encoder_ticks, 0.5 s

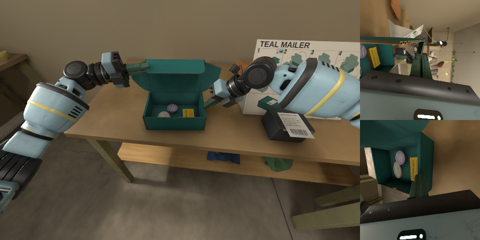R joints 118 40 -84 94 92 -56 44, 618 -105 91, 28 53 -80, 22 -85 -48, 0. L joints 89 30 -35 74 129 -58 9, 665 117 220, 21 -98 4, -24 -1 97, 2. Torso joints 299. Base. Head 0 48. Camera 225 0 438, 67 0 -74, 0 -100 0
3391,2506,1090,3119,3091,1408,2544,0,3061,2392,1648,2887,3512,1384,2149,2,299,0,0,2048,2049,2593

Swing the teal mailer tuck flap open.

3387,2501,1085,3115,3088,1405,2541,3,3145,2433,1562,2894,3529,1393,2547,35,299,0,0,2048,2048,2593
